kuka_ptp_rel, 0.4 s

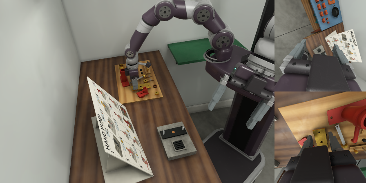R joints 45 39 31 77 1 32 -15, 373 -497 48, 1 0 -100, -50 -87 0, 56. L joints -6 10 -5 103 0 41 36, 518 140 402, 51 -5 -86, 42 -86 29, 94. Torso joints 693. Base. Camera 909 292 815, -43 -62 -66, -77 63 -8

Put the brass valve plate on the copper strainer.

R: PTP_REL {A1 0.55, A2 -2.74, A3 1.58, A4 3.22, A5 0.05, A6 -2.07, A7 -0.60}
